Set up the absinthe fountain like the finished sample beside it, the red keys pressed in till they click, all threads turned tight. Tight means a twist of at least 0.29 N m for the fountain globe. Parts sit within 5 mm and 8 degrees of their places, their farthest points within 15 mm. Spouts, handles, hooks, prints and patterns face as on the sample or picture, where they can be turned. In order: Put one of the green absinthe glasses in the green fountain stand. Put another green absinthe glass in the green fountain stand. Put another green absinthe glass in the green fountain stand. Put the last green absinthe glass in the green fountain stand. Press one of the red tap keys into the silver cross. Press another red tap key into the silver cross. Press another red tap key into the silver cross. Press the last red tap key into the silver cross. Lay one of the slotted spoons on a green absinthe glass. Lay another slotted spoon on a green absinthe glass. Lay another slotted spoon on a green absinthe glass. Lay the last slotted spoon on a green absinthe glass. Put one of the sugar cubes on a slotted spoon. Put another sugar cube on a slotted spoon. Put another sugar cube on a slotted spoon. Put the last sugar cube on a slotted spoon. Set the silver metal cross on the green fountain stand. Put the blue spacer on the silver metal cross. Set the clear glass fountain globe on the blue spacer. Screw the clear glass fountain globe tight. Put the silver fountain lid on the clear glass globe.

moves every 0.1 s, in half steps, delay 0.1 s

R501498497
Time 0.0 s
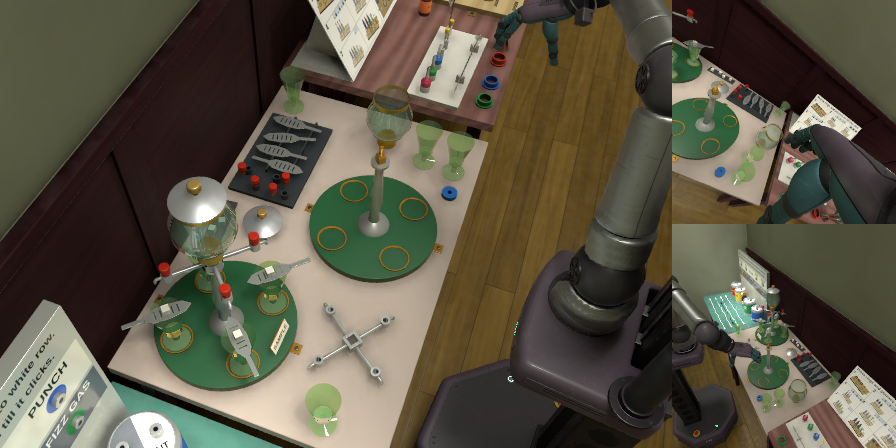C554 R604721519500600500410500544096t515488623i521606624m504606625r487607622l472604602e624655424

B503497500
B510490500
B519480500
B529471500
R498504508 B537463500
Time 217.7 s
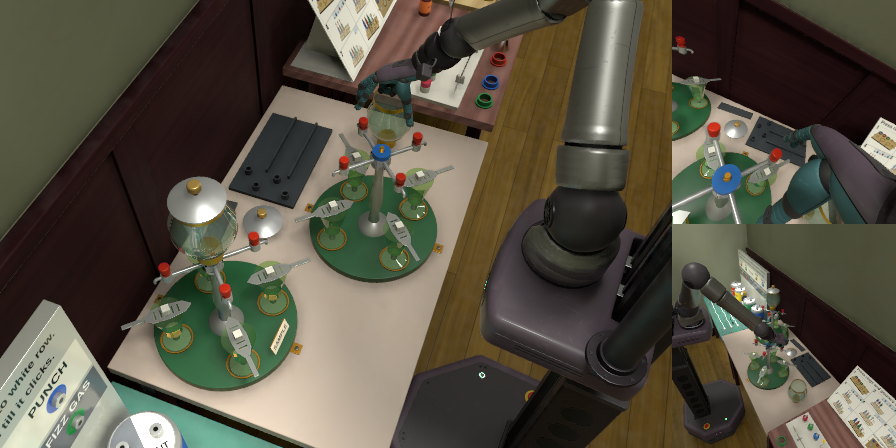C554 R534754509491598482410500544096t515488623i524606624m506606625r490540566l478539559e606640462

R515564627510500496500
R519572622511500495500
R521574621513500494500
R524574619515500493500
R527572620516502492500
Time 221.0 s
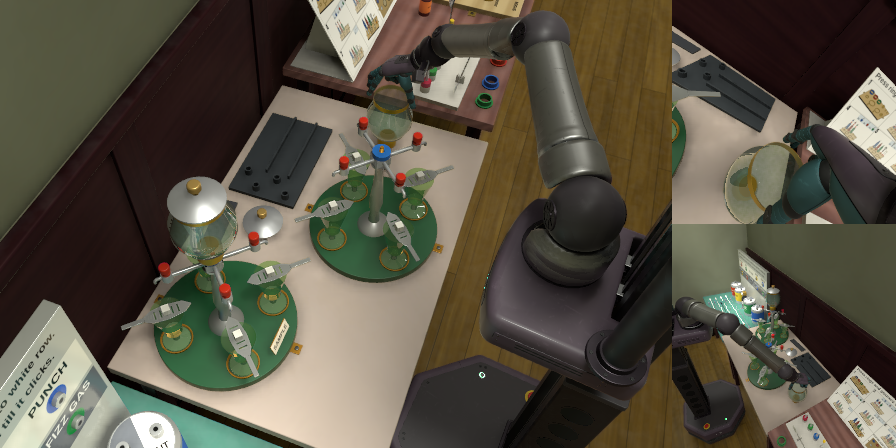C554 R543794561500600500410500544096t515488623i524606624m506606625r490540566l478539559e597689487

Rt500506501i500500501m500499500
Rt500519502i499494502m500494500r500500498l501500498
Rt501532501i499486502m500487500r500500497
Rt501535500i499482501m500484499l501500497
Rt501535499i499481501m500482499r500500497
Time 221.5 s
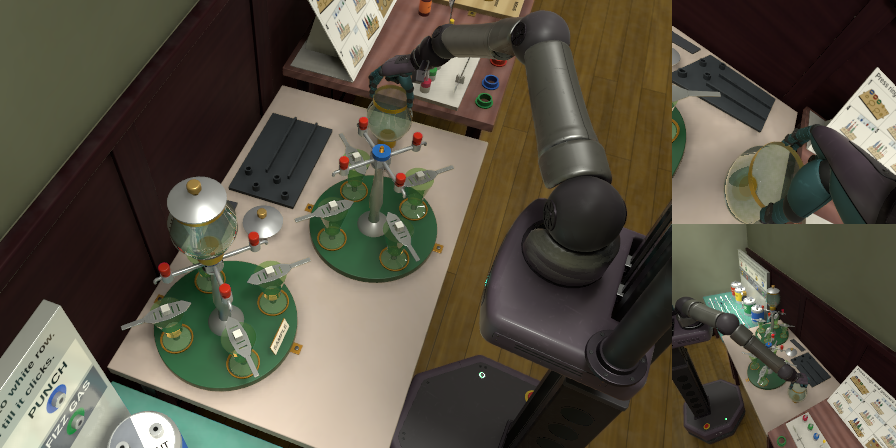C554 R543794561500600500410500544084t515498625i524597626m506597625r490540565l479540558e597689487

Rr500500497l500500498
Ri498482501l500500498
Rr500500497l500500498
hold
Rt502535499r500501497l500501498
R500486496
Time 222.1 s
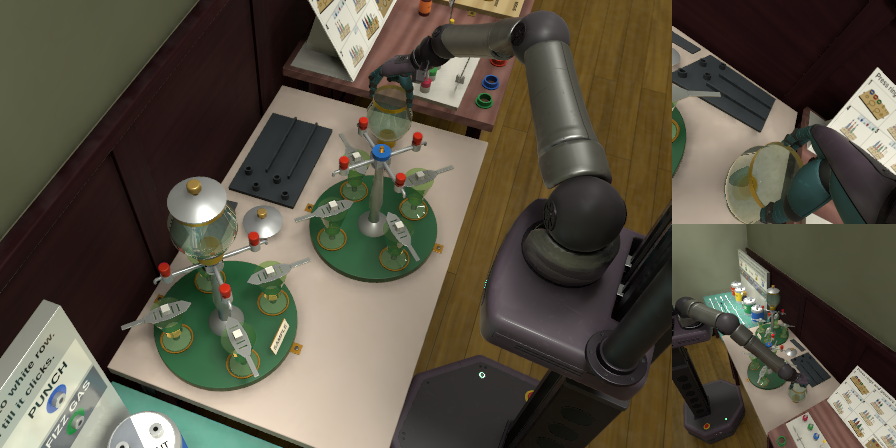C554 R543794561500600500410500544083t515498625i524596626m506596625r490540559l479540554e597689487

R499462491
R498432478r500501498l500501498
R497402457501498502500
R495384435e513376464
R494378422500496500500r499502499
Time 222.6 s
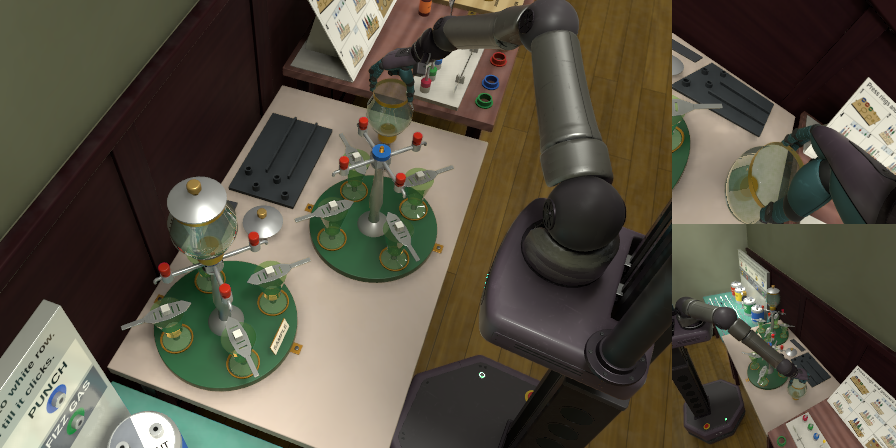C554 R542784558500600500410500543083t515498625i524596626m506596625r490541556l478541551e598681486

R492376415500496500500
R495380412500496500500
R495378412500496500500
R496380413499494498500
R496378413
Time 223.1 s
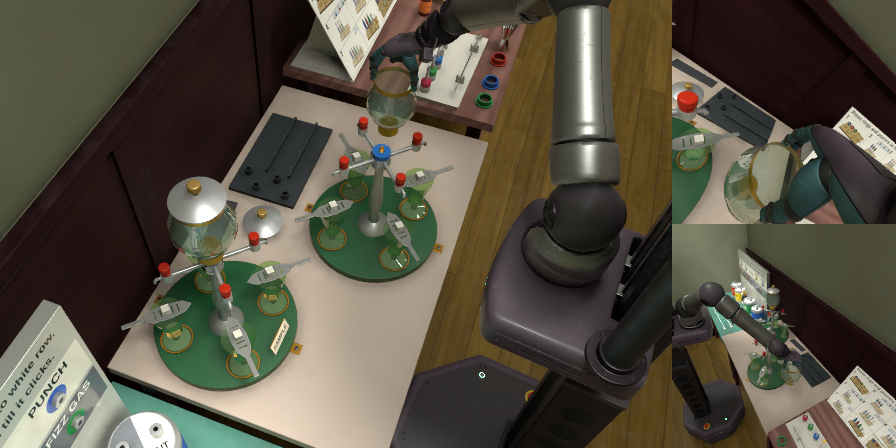C554 R541761542500600501409499541083t515498625i524596626m506596625r490543556l478542551e602656475

R494378414500494500500
R494376414498494501500
R496378413498492501500
R494382410500492500500
R490388403500492500500
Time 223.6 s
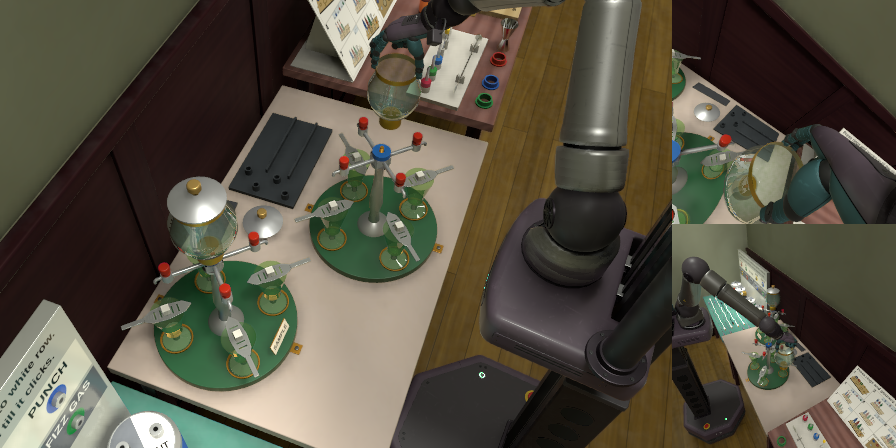C554 R540738526500600500407499537083t515498625i524596626m506596625r490543556l478542551e603636458

R484396395499492498500
R480408388499492498500
R475420379499490498500
R470434375500490500500
R471456381498490501500
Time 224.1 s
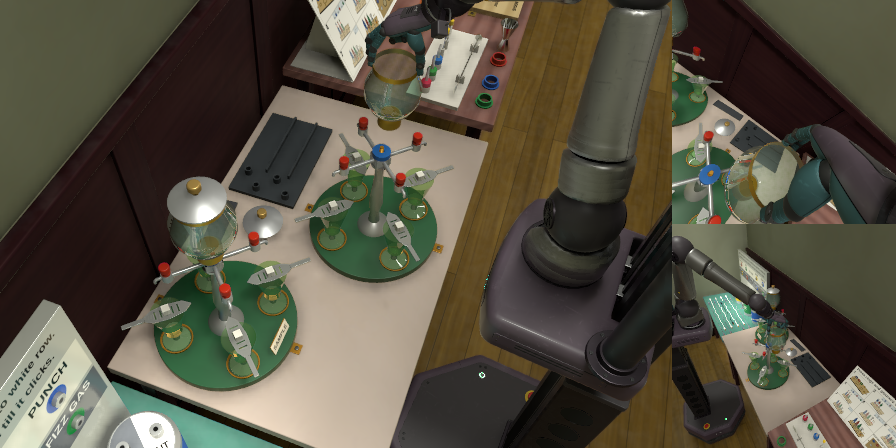C554 R536720505500600501405500532083t515498625i524596626m506596625r490543556l478542551e603623437

R476482397498492501500
R484502425
R492506456
hold
hold
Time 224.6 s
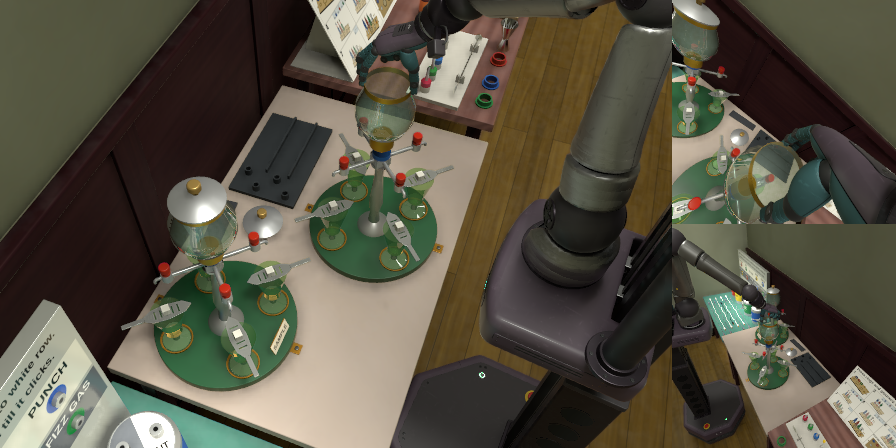C554 R532717488500600500404500528083t515498625i524596626m506596625r490543556l478542551e603618424

R502498496
hold
hold
hold
hold
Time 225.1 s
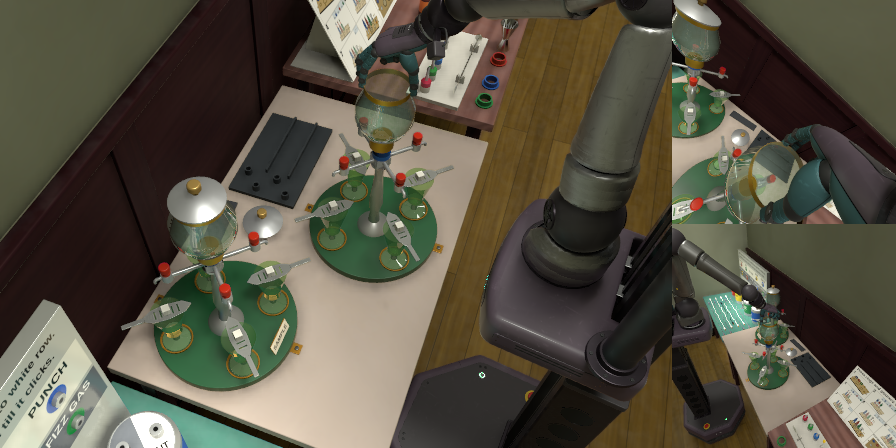C554 R532718488500600500404500528083t515498625i524596626m506596625r490543556l478542551e603618423

hold
hold
R503498501
hold
hold
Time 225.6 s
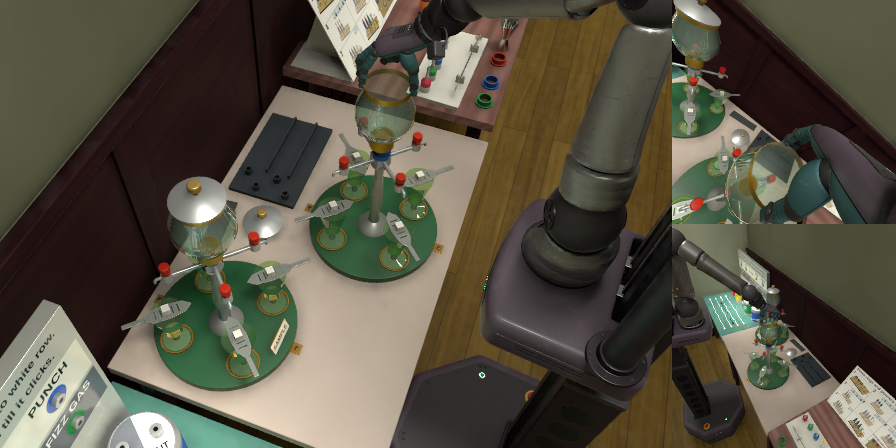C554 R532718488500600500404500528083t515498625i524596626m506596625r490543556l478542551e603618424

hold
hold
R503500498
R505504497
R505506497
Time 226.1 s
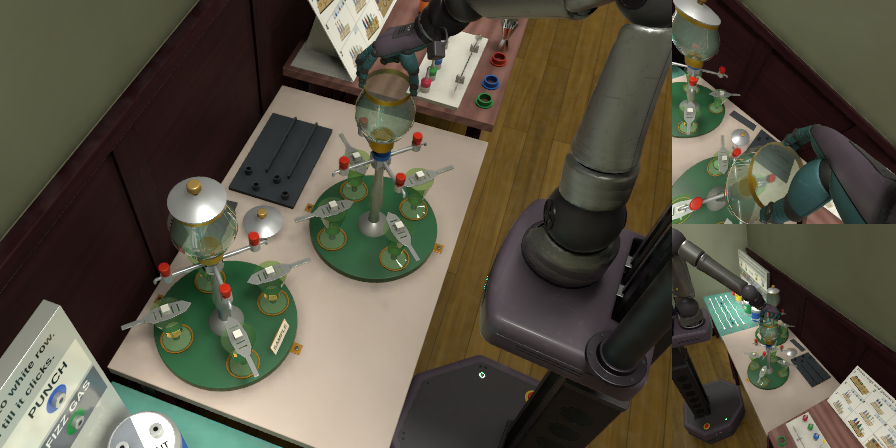C554 R532718488500600500404500528083t515498625i524596626m506596625r490543556l478542551e603618424

R503504498
R503502498
R502502499
R502502499
R502502499
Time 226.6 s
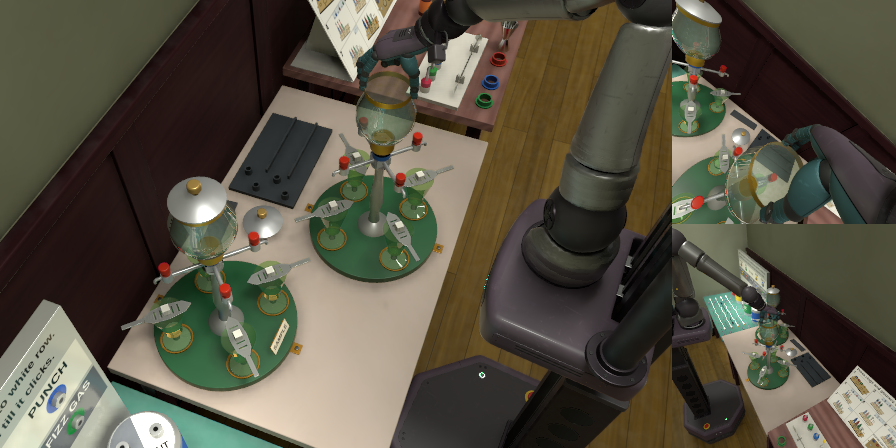C554 R532719488500600500404500528083t515498625i524596626m506596625r490543556l478542551e603618425

R501504497
R502504496
hold
Ri497482501m501483499
R502498499
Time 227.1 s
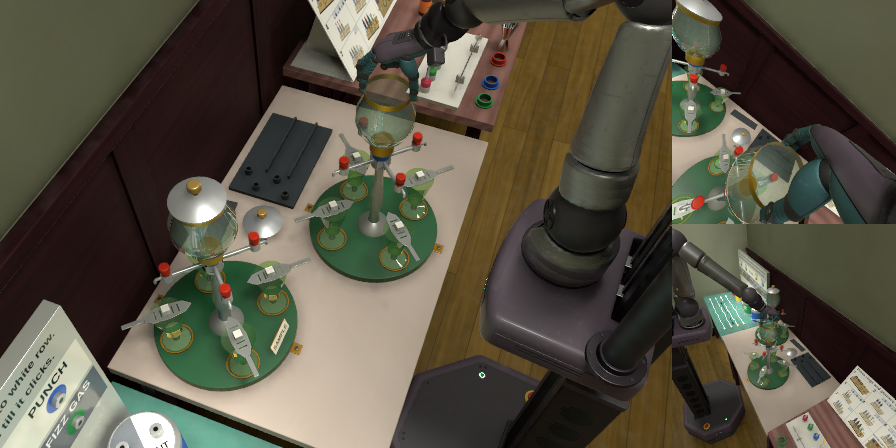C554 R532721488500600500404500528083t515498625i524596626m506596625r490543556l478542551e603619425

hold
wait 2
R502498499
R503500498500504500500
R503502498500526500500
R503500498500552500500
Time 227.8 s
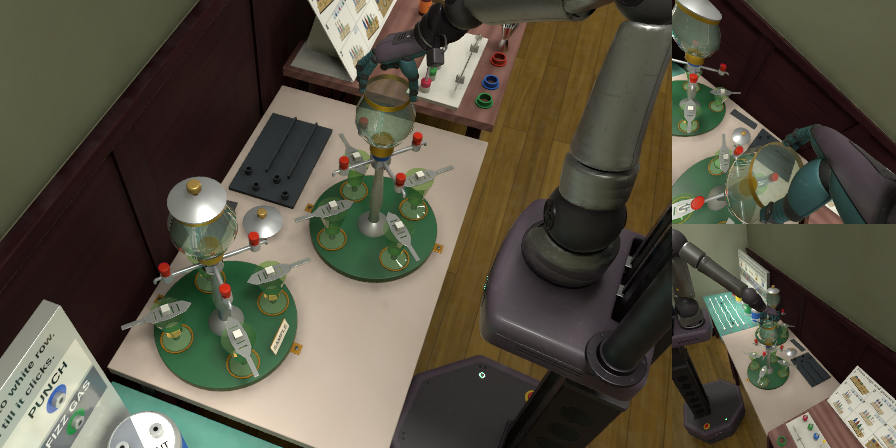C554 R532721488500600500404500529083t515498625i523596626m506596625r490543556l478542551e603619426

R502500499502574499500
R502498499502578499500
R502498499500572500500
R503498498500566500500
R503498498500562500500
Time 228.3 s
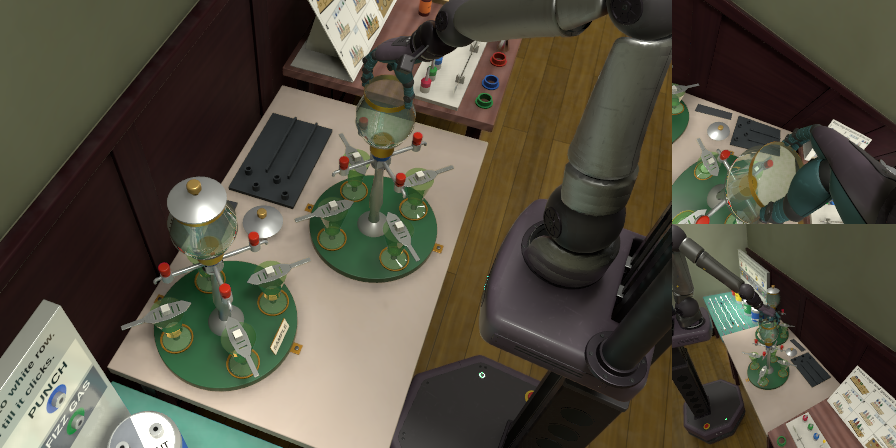C554 R532721488500600500426500568083t516498625i524596626m506596625r490543556l478542551e598617417

R503498498500560500500
R503498498500562500500
R504498500500566500500
R504498500500570500500
R504498500500574500500
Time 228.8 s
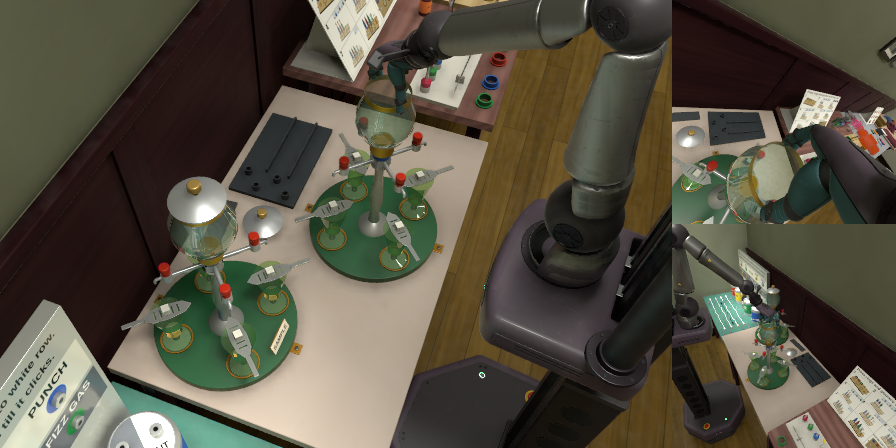C554 R532721488500600500460500592083t515499625i524597626m506597625r490543556l478542551e592616410

R504498500502586499500
R504498500502608499500
R504498500502630499500
R504498500500644500500
R504498500500650500500t500533498
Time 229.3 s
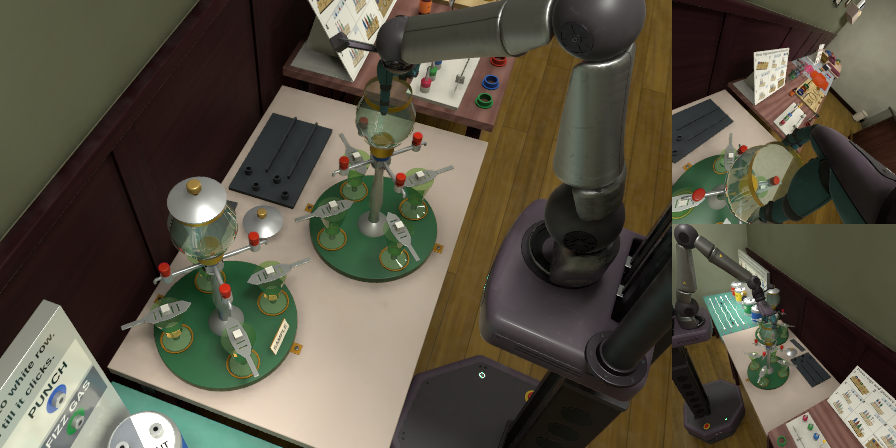C554 R532721488499600500526500597083t516499625i524596626m506597625r490543556l478542551e581618408

R504498500500652500500
R505498497499650498500
R505498497497650499500
R505498497497650499500
R505498497498650501500
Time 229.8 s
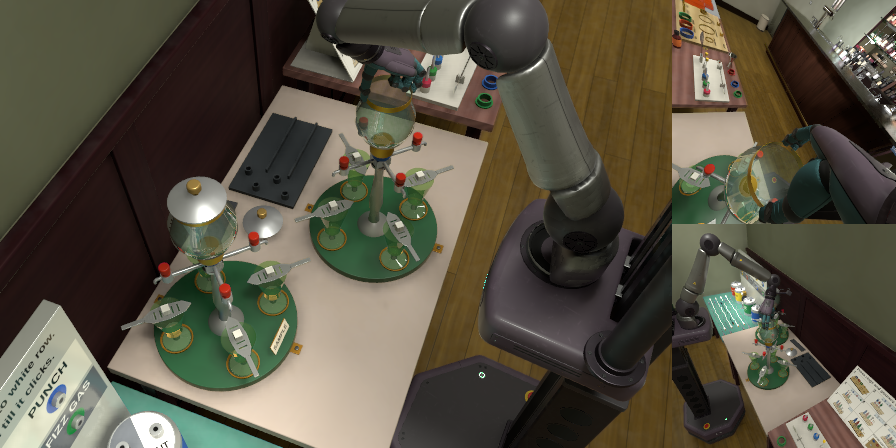C554 R532721488500600501596500529083t517498625i524596626m507596625r490543556l478542551e558629414

R504498495498650501500t499535499
R504496495498650501500
R502496496497630502500
R502496496497588502500
hold
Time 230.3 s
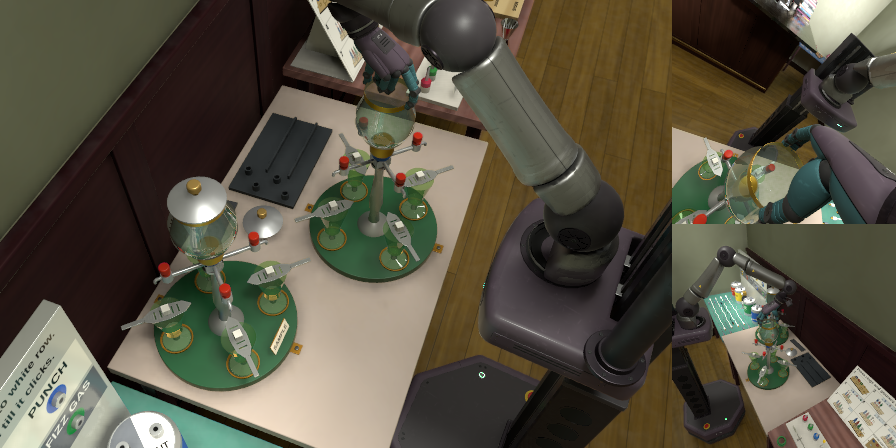C554 R532722488501600501578500437083t516497625i524595626m507595625r490543556l478542551e547641428

hold
hold
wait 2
R502498496t499520501i499491501m500492500
R502500496501498502500t500502500i500499500m500499500
R502498496501494502500t500498500i500502500m500502500
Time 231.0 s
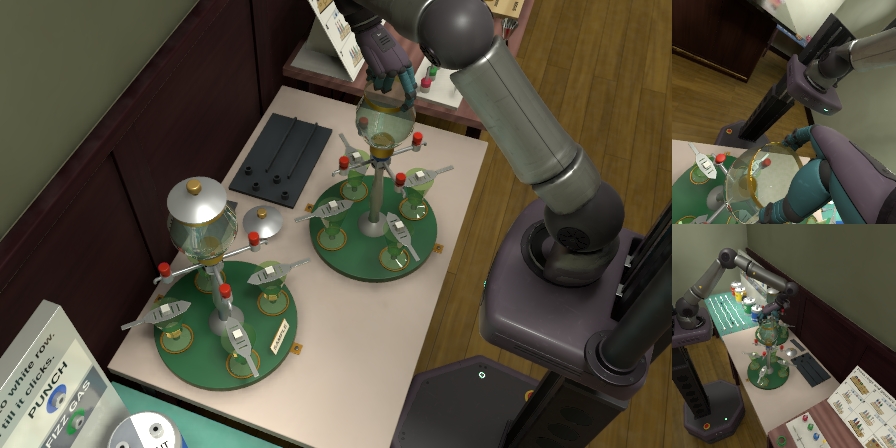C554 R532722488501600500569499428083t516497624i524595626m507595626r490543556l478542551e547643431

R501498497501482502500t500497500i499502501m500504500
R501498497501444502500t499495499i499504500m500510500r500499502l500499501
R502500499501402502500t498494499i500507499r500498504l500499504
R503500498500370500500m500505500r501497505l500499503
R502498499500354500500t499498500r500499506l501499505
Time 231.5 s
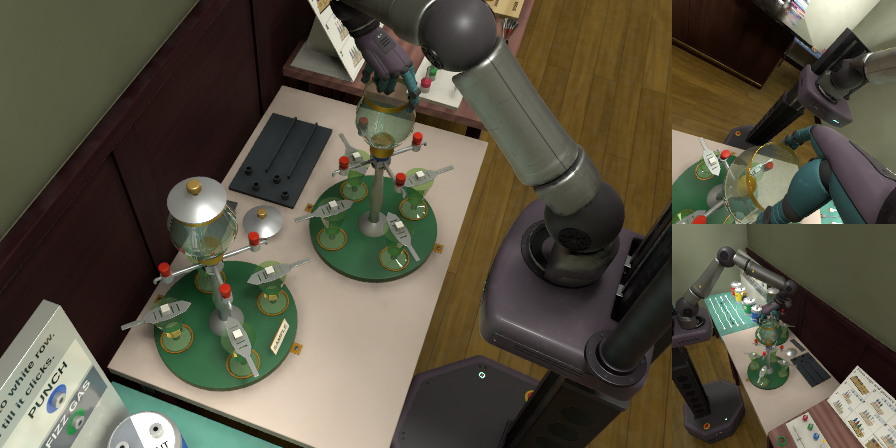C554 R532722488500600500584501445096t516490623i523600626m507604626r490542558l478541552e547641428

R502498499501348497500r500500503l501500503e560436426
R503498501501344497500i500501500r500500502l500500503
R502498499502344499500r500500502l500500502
R500498500500344500500
R499498498500344500500t500501500r500500502
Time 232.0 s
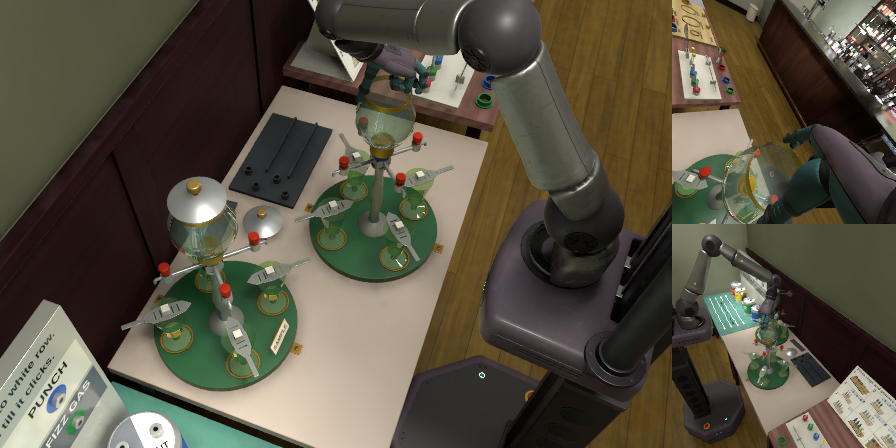C554 R533722488500600500591500541096t515488623i524605625m507605626r490540563l478540558e558629414

R501498497502346499500r500500502l501500501
R501500497502346499500
R502500496501352502500
R502500496501374502500l500499501
R503498498501400502500
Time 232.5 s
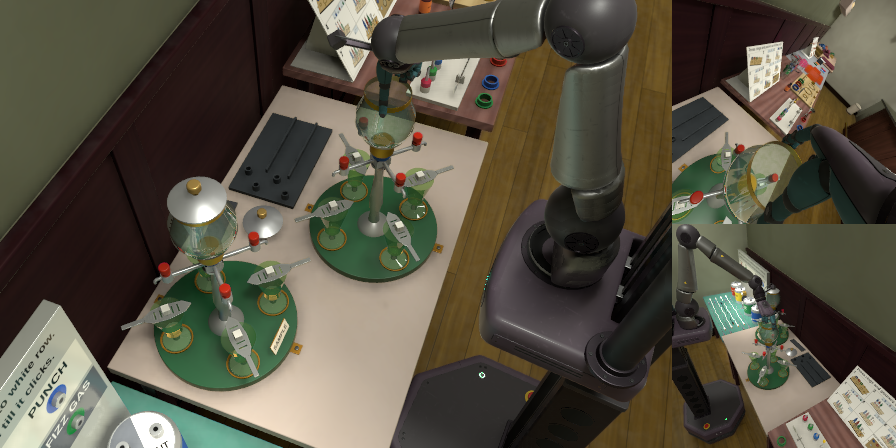C554 R532722488501600499512501599096t515489623i524604625m507605626r490540566l479540559e581619408

R502496499503420501500
R503496501503432501500
R503496501501436502500
R504498502501438502500
R504498502501440502500
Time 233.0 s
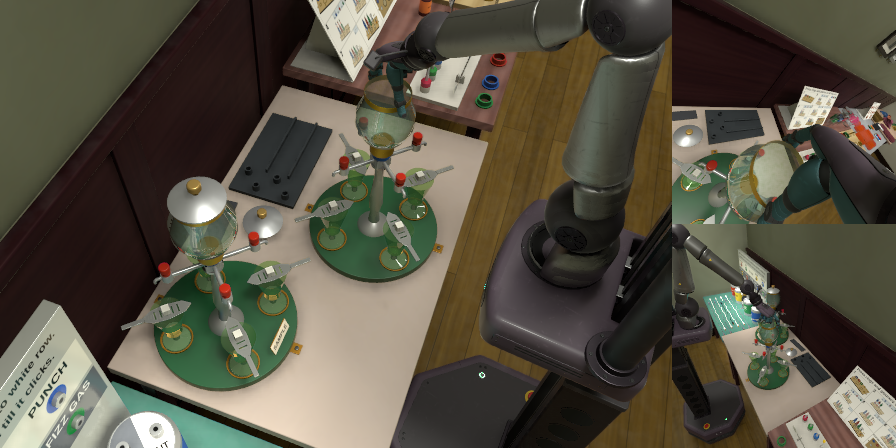C554 R532722487501600499455501589096t515489623i524604625m507605626r490540566l479539560e591617410

R502498503501440502500
R501496502501440502500
R501496502501438502500
R501496502501426502500
R501498502501412502500
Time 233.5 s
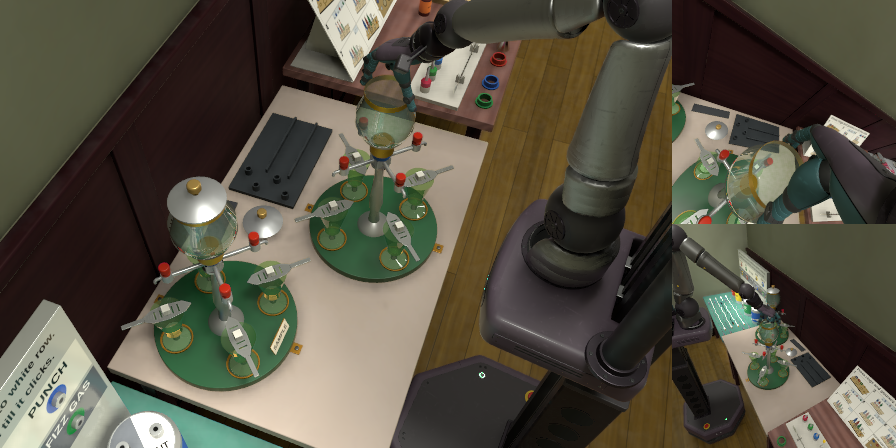C554 R532722488501600499424501565096t515489623i524604625m507605626r490540566l479539560e597617416

R501496502501394502500e535520587
R501498502500376504500
R503496501500362504500
R503498501499352503500
R504498500501348502500
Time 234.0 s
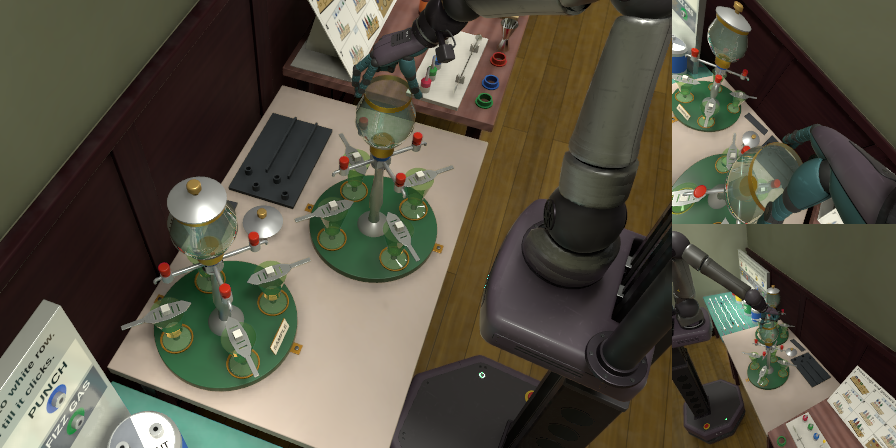C554 R532722488501600500400501499096t515489623i524604625m507605626r490540566l479539560e603621433

R504500500500348500500
R504502500500348500500
R504502500499348498500
R504502500501346497500
R504502500501346497500
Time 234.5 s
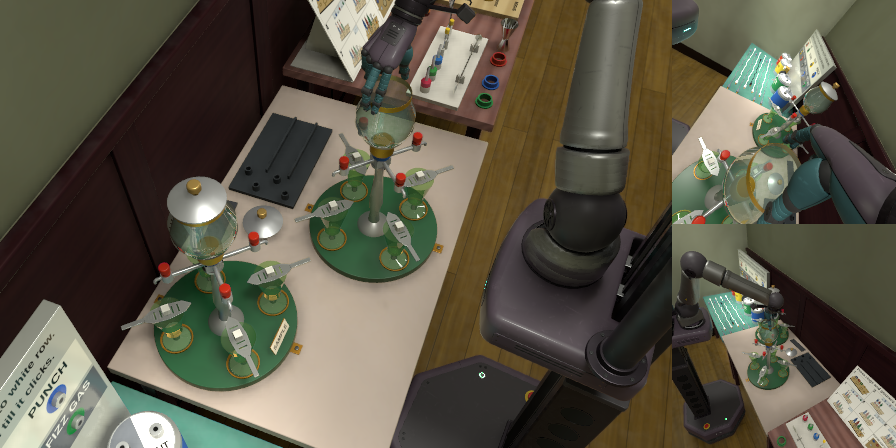C554 R532721488499600500449500414096t515489623i524604625m507605626r490540566l479539560e600634456

R502502499501356497500
R502500499501398497500
R501498497501442497500
R502498499
hold
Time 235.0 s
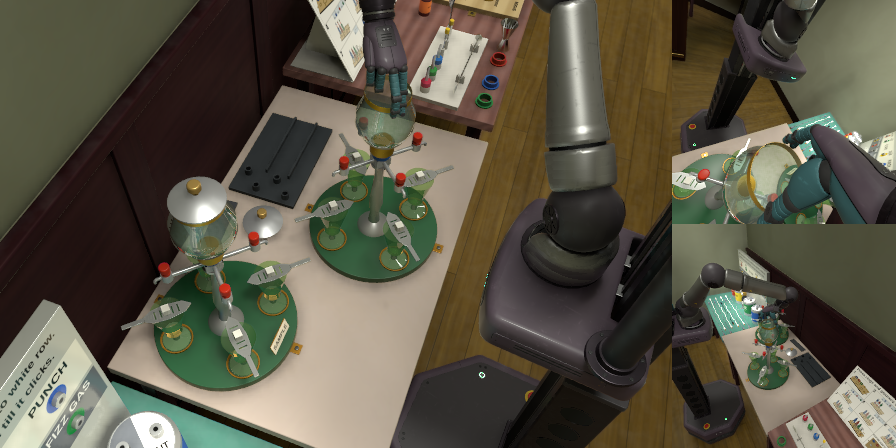C554 R532721488499600499529500404096t515489623i524604625m507605626r490540566l479539560e589644464

hold
hold
hold
Rt500503501i500499500
Rt500514501i500488500m500489499
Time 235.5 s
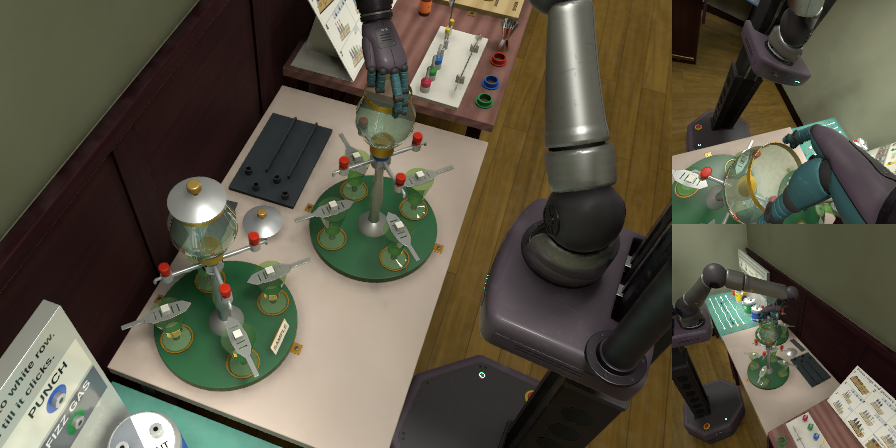C554 R532721488500600500532500405096t515489623i524604625m507605626r490540566l479539560e588644464

Rt500514501i500489500
Rt500506501i500492499m500489500
Rt500505502i500501501m500499501l500500499
Rt500517503i499494503m500493501r500500497l501500498
Rt501532503i499487503m500487500l501500497
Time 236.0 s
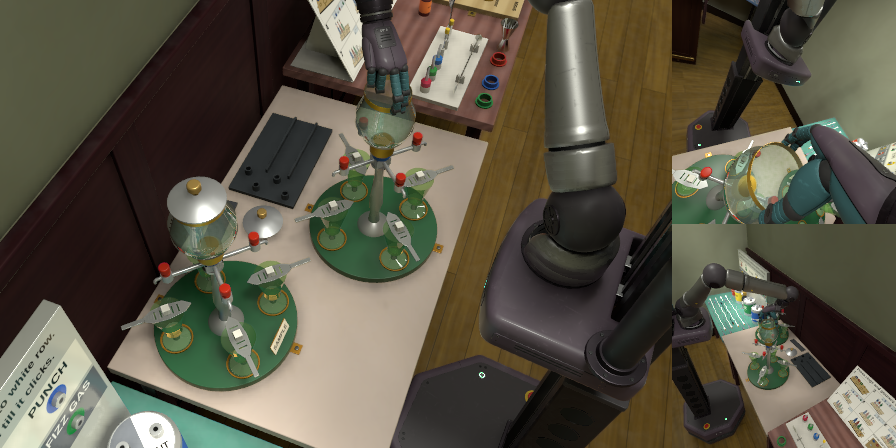C554 R532722488500600500532500405088t515494625i524597626m506597626r490540566l478539559e588644464

R502500496502526499500t501534502i499484502m500485499r500500497
R502500496502568499500i499484501m500484499r500500497l501500497
R502500496500608500500t502533501i498484501r500500497
R502500496498632501500r500500497l501501498
R502500496498642501500r500500497l500500498
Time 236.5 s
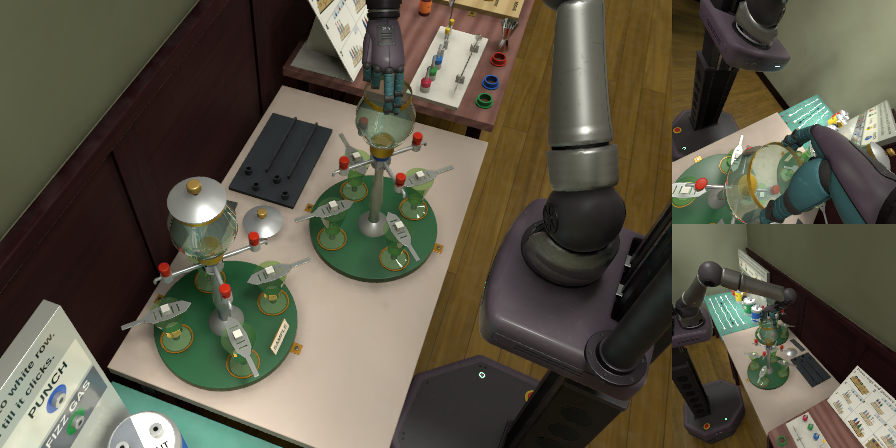C554 R532721488500600501498501400084t514496625i524595627m506596625r490540561l479539555e591642463

R502500496498646501500
R502500496500646500500t503533501r500501497l500500498
R501500497500646500500
R501500497500646500500
R503500498501646502500r499501499l500501499
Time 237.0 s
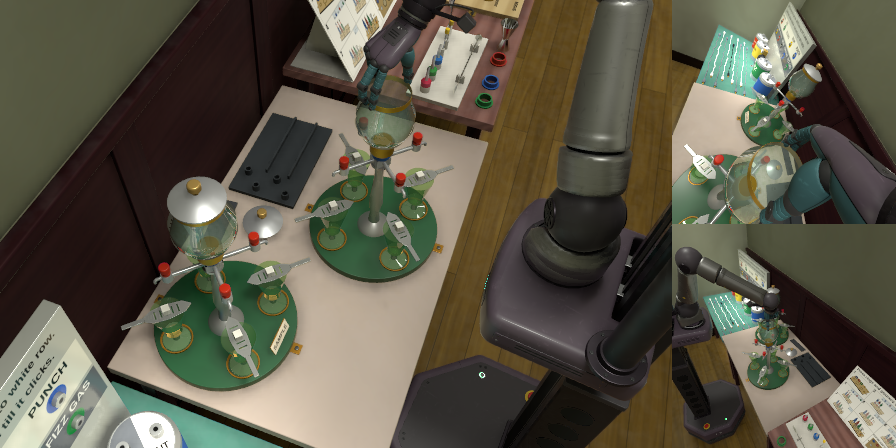C554 R532722488501600500417500445084t514496625i524595627m506596625r490541557l479539552e603630450

R503500498501648502500
R503500498501648502500
R503500498501632502500t502532501r500501499l500501499
R503500498501610502500
R503500498500588500500
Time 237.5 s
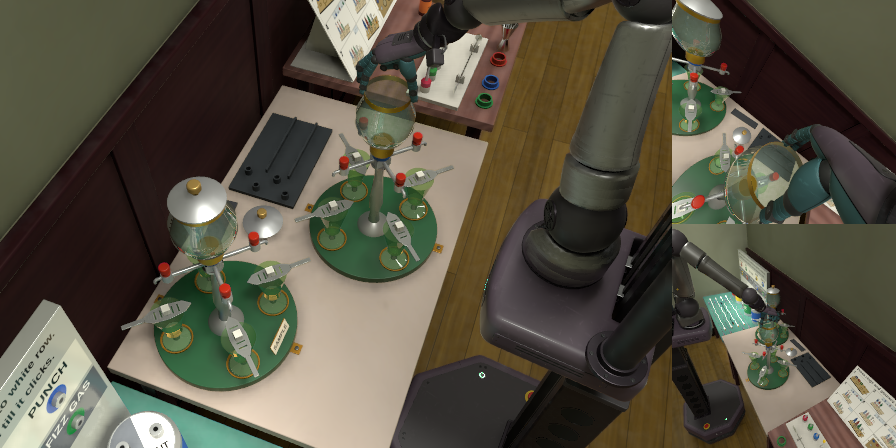C554 R532722488500600500406500535084t514497625i524596626m506596625r490542556l478541551e602619426

R503500498500576500500
R503500498502568499500
R502500496502564499500
R502500496500562500500
R501500497501560502500
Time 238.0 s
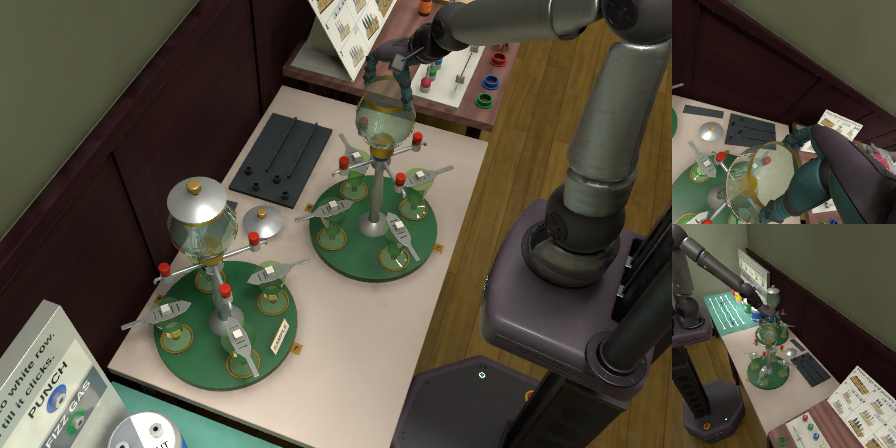C554 R532722488500600500435500576084t515497625i524596626m506597625r490542556l478541551e596616414

R502500499500560500500t502530501i498482501r500501500l500501500
R503500498500564500500
R502500499502576499500
R503500498502586499500
R502500499502600499500
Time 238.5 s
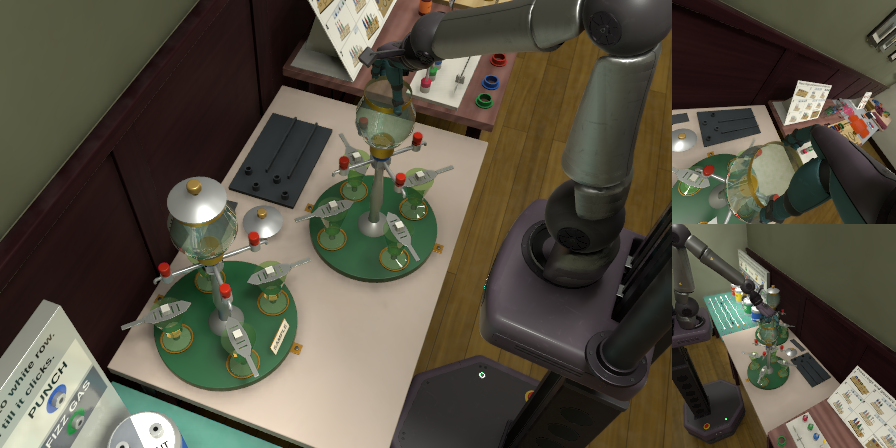C554 R532722488500600499473501596084t515497625i524596626m506597625r490543556l478542551e589617409

R503500501502618499500
R503500501502632499500
R503500498502640499500
R503500498502644499500
R503500498499644498500
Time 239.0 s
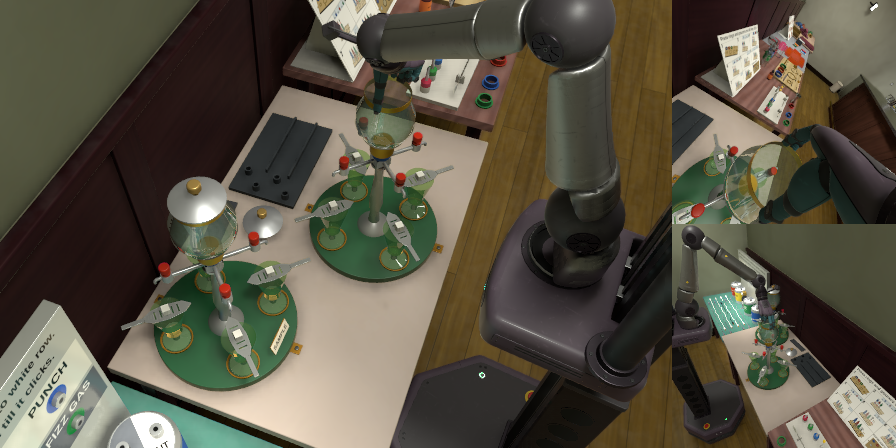C554 R532722488499600500551500586084t516497625i524596626m506596625r490543556l478542551e573621408

R503500498499644498500
R503500498499644498500t500530501
R503500498500644500500
R503500498498644501500e435568578
R503500498498644501500
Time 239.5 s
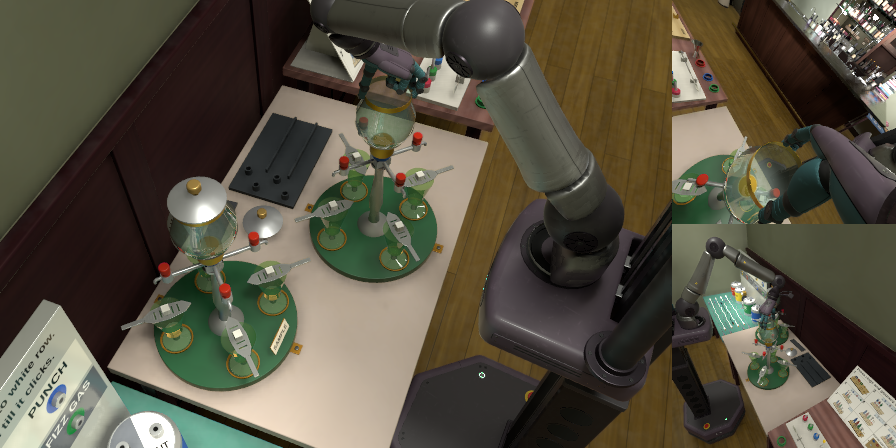C554 R532722488500600501600500505084t516496625i524595626m506596625r490543556l478542551e552633416

R503500498498644501500
R503500498497624499500
R503500498498584501500t499531502
hold
hold
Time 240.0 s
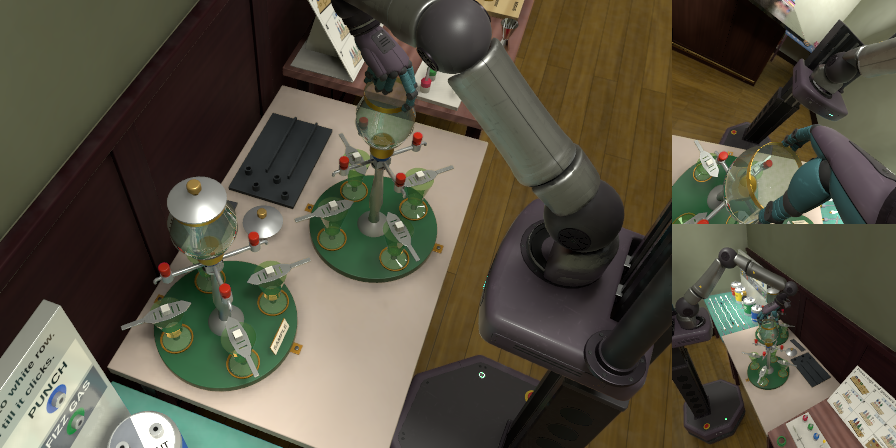C554 R532722488500600500572500431084t515495625i524595626m506595625r490543556l478542551e546643429

hold
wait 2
Rt500517502i499492501m500493500
R502500499500498500500t500502500i500499500m500499500
R502500499500492500500t500498499i500502500m500502500
R502500499500480500500t500497499i500501501m500504500
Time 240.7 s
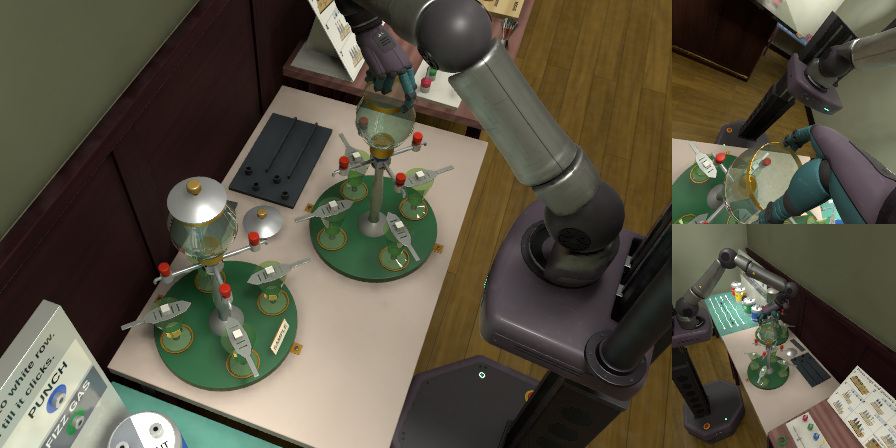C554 R532722488500600500569500428086t515494625i524595626m506595625r490543556l478542551e546643430

R502500499500444500500t500497499i499503500m500510500r500499502l500499501
R502500499500404500500t500496499i500507499m500509500r500497503l501498503
R502498499500370500500t500498500i500508498r500498506l501498506
R502498499500354500500t500499500m500501500r500499505l500499503
R502496499502348499500l500500502e560432423
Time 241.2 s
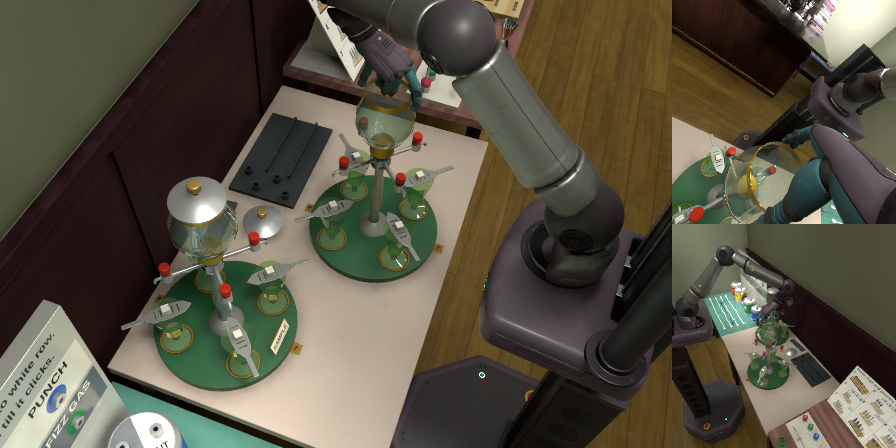C554 R532722488500600500588500453096t515490623i524601626m506605626r490541558l478541553e547640424

R502496499502346499500r500500502l500500502
R502498499502346499500t500499500r500500502
R502498499502344499500r500500502
R501498497502344499500r500500502l500500502
R499498498502344499500r500500502
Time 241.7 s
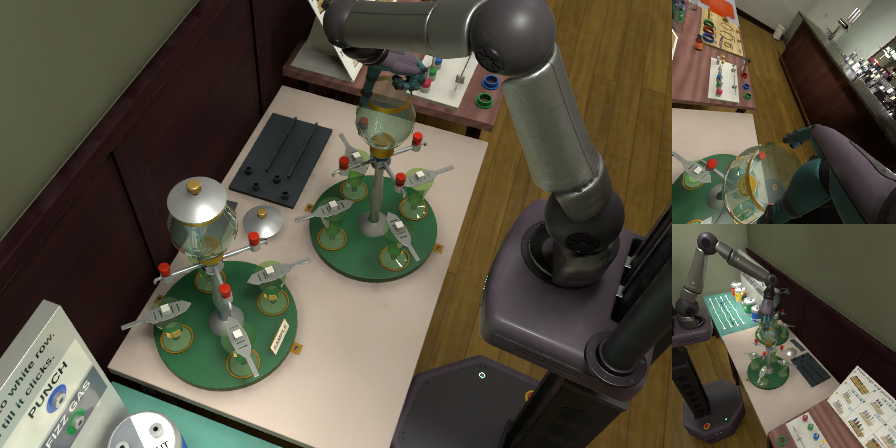C554 R533722488499600500587501550096t515489623i524605625m506605626r490541564l478540557e562626411

R501500497502348499500l501500501
R501500497500352500500l501499501
R502500496501374502500
R503498498501400502500
R502496499504420502500
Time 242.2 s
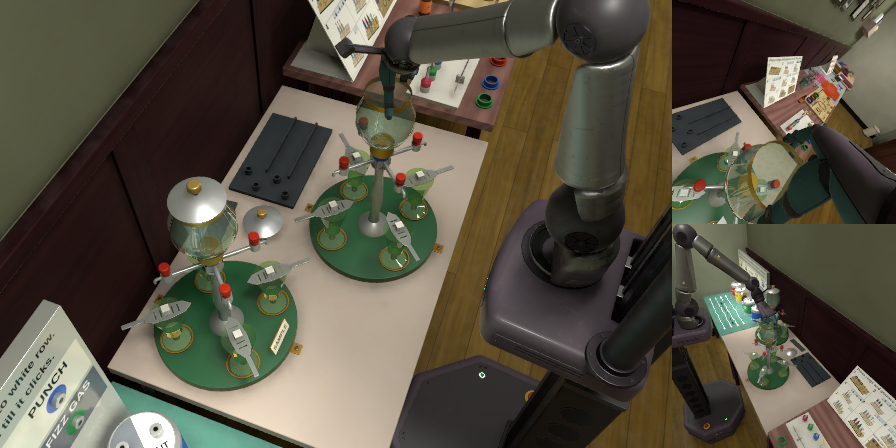C554 R532722488501600499503501600096t515489623i524605625m506605626r490541566l479539559e584618408

R503496501503432501500
R503498501501436502500
R504496502501438502500
R504498502501440502500
R504496502503440501500
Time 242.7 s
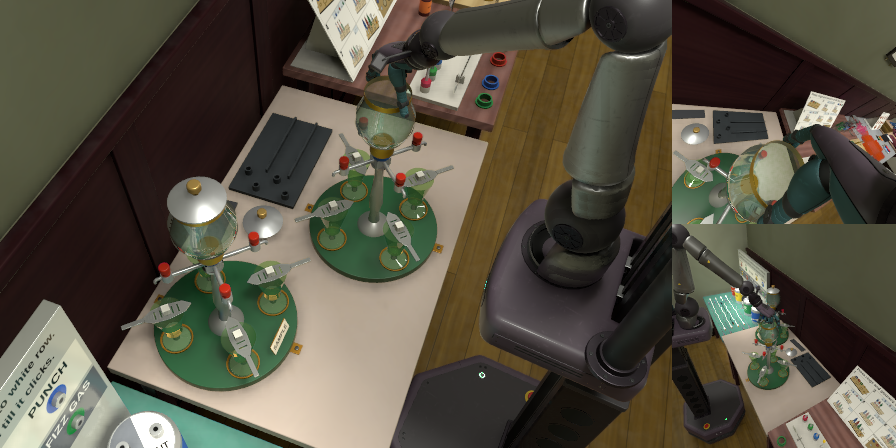C554 R532722487500600499448501585096t515489623i524605625m506605626r490541566l479539560e592617411

R501498502501440502500
R501498502501440502500
R501498502501428502500
R501496502501412502500
R501496502501394502500
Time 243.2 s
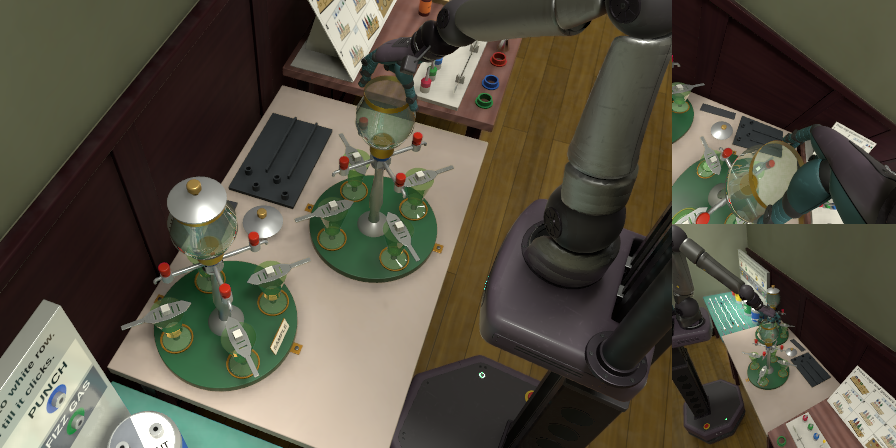C554 R533722488501600500418501558096t515489623i524605625m506605626r490541566l479539560e599617418

R501496502499376503500
R503498501499362503500
R503498501499352503500e515558632
R504500500501348502500
R506500501500346500500
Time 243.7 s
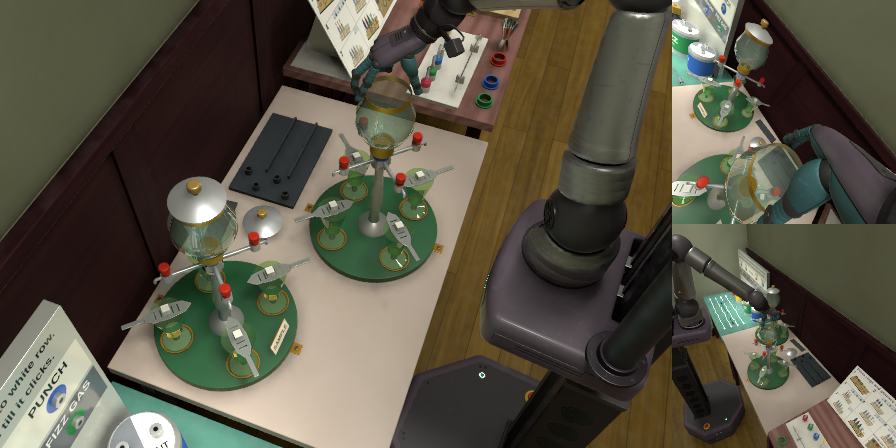C554 R532722488500600500402500480096t515488623i524605625m506605626r490541566l479539560e603623438

R506500501500346500500
R504502500499346498500
R504502500501348497500
R503502498501348497500
R502500499501358497500
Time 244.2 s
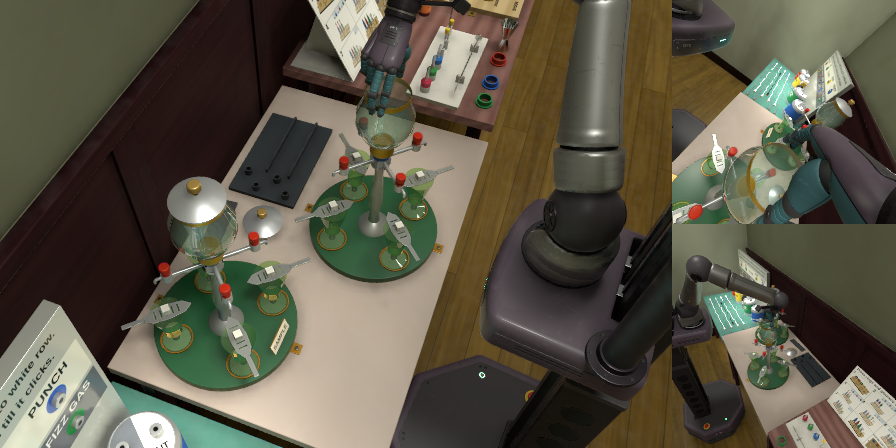C554 R532722488499600500468500405096t515488623i524605625m506605626r490541566l479539560e597638459

R502500499501396497500
hold
hold
hold
R501500497
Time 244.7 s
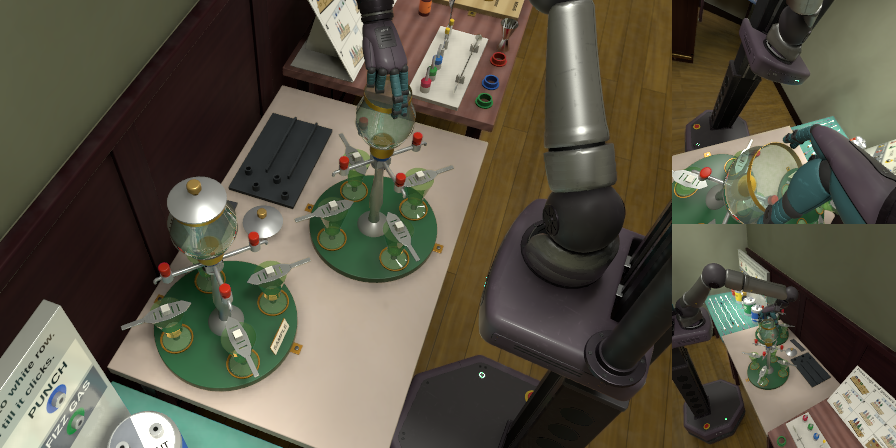C554 R532722488499600500531500405096t515488623i524605625m506605626r490541566l479539560e588644464

hold
hold
Rt500501501i500499501
Rt500512501i500488501m500489500
Ri500487501
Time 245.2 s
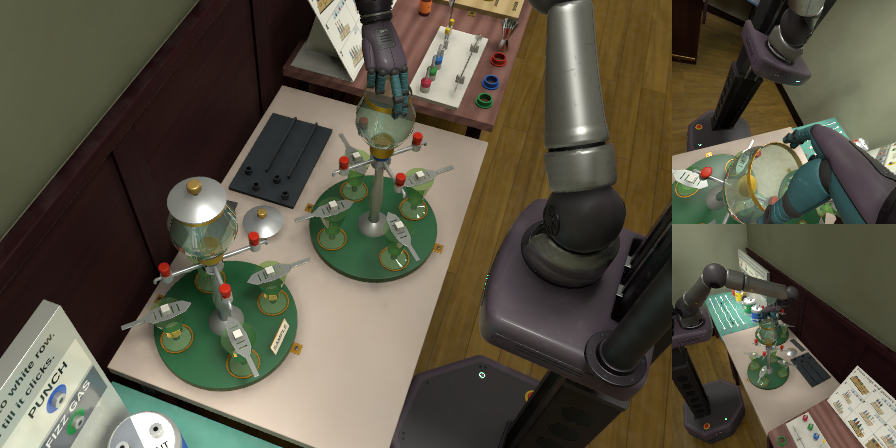C554 R532722488500600500532500405096t515489623i524603625m506605626r490541566l479539560e588644464

Rt500513501i500489500m500489500
Rt500506503i500500501m500499500
Rt501518504i499493502m500494500r500500497l500500498
Rt501531502i499486502m500487500l501500497
R502498496500526500500t501534501i499484501m500485499r500500497
